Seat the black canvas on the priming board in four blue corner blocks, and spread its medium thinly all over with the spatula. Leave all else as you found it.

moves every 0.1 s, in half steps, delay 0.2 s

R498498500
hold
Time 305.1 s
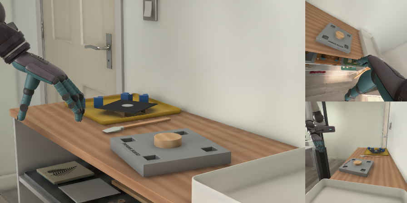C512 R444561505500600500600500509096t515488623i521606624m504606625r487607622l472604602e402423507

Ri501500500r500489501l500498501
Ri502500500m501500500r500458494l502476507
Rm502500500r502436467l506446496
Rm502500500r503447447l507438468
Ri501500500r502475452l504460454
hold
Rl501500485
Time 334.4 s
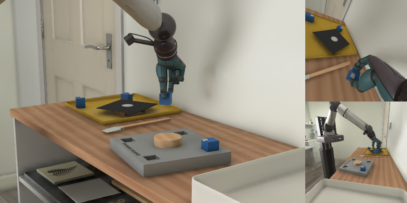C512 R508574618500600500517500599026t515527623i524568625m507569625r490542556l478542551e450473544

R529498385500448500500
R529500385500448502500
R527502387500448502500
R524518397500454502500
R520534414500460500500
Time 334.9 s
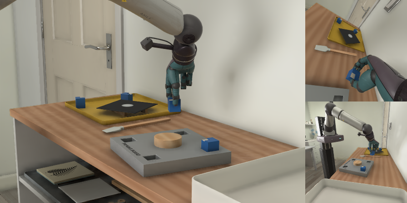C512 R514574595500600500481500598026t515527623i524568625m507569625r490542556l478542551e452483535

R512548441500472500500
R507550465
R501536486
R499520494
hold
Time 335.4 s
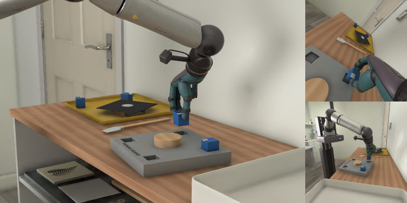C512 R517582581500600500460499592026t515527623i524568625m507569625r490542556l478542551e455494535

hold
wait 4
R496498500
hold
hold
R498498500t503522493i498487496r500501499
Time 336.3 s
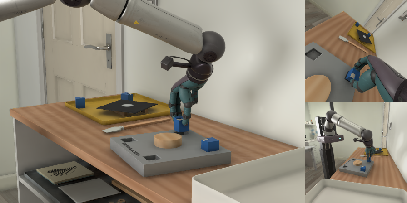C512 R517583581500600500460500591026t515527623i524568625m507569625r490542556l478542551e455495535

hold
hold
R498506500502500502500
R498514500504500502500
R498520500
R498520500502500502500
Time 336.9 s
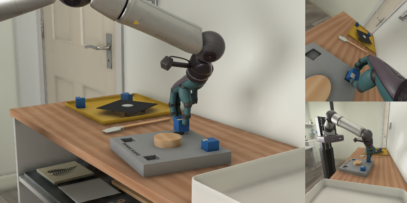C512 R517584581499600501460499592026t516527624i524568625m507568625r490543556l478542551e455496535

R498520500
R498518500t502517496i499491498m499492498
R498514500t501506499i500497500m500497500
Rt500499500i500501500m500501500
Rt500497500i500503500m500503500
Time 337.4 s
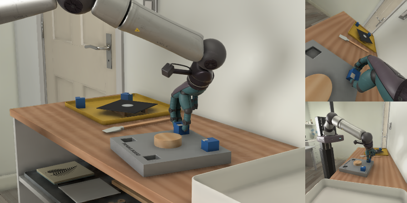C512 R517588581498600502460498592027t516526624i524568625m506568625r490543556l478542551e456499535

Rt500496500i500505500m500505500
Ri500504500m500504500
Rt500497500i500502500r500500501l500500501
Rt500497500r500498504l500498504
Rt499498500i500501500m500501500r500497505l501497504
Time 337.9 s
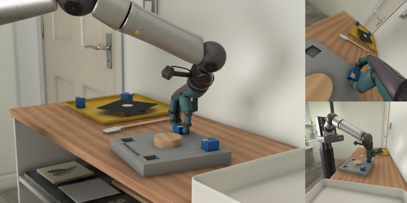C512 R517589582498600502460498592036t516522624i524573625m507573625r490543556l478542551e456500535

Rt499498500r500498506l500499504
Rl500500502
Rl500500502
Rr500500502
Rr500500502l501500502
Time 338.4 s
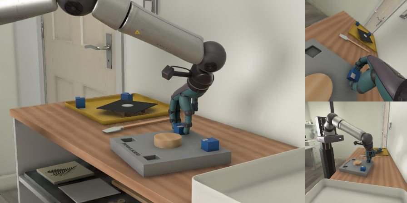C512 R517589582498600502460498592040t515519624i524574625m507574625r490540563l478540556e456500535

Rr500500502
R498494498r500500502l501500502
R498476498
R496454502r500500501
R492434517500504500500l500500501
R484428538500508500500
R469444573500516500500
